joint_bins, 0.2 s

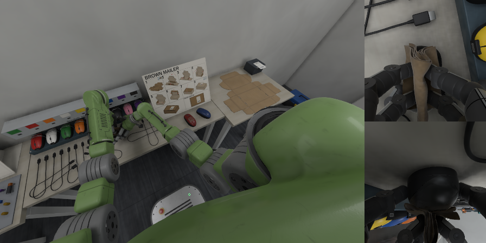R joints -16 15 42 29 72 -72 -144, 624 143 812, 22 79 -57, -96 27 0, 49, tips 19 -24 143, 18 41 149, -18 95 135, -18 -71 147. L joints -8 24 39 42 124 129 -57, 627 162 837, 5 16 -99, 96 -29 1, 2, tips 19 2 147, 18 -16 147, -18 -12 147, -18 6 147. Torso joints 655. Base. Camera 96 -32 1490, 49 -26 -83, -46 -89 0

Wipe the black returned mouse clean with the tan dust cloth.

128 128 128 128 128 128 128 69 128 128 128 128 128 128 128 128 128 128 128 128 124 123 131 131 124 128 130 0 128 127 127 128 129 127 128 130 126 128 126 126 128 128 128 128
